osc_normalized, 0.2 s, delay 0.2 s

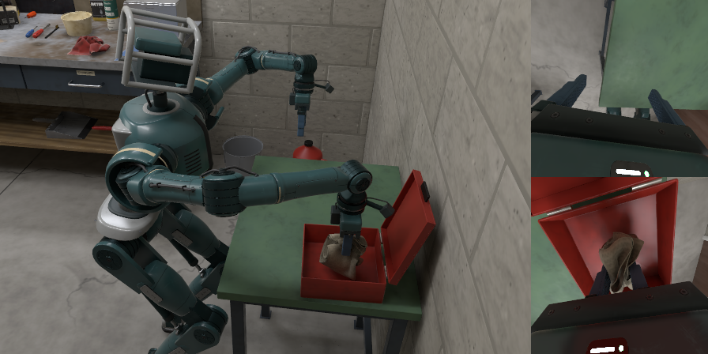R 572 -215 914, 0 -1 -100, 10 -100 1, 30. L 389 292 951, 2 -22 -98, 7 -97 22, 110. Base. Camera 545 -1124 1743, -16 80 -57, 98 20 0

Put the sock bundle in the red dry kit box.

[0.004, -0.001, -0.149, 0.000, 0.000, 0.000, 0.45, 0.000, 0.000, 0.000, 0.000, 0.000, 0.000, -1.00, 0.000, 0.000, 0.000]
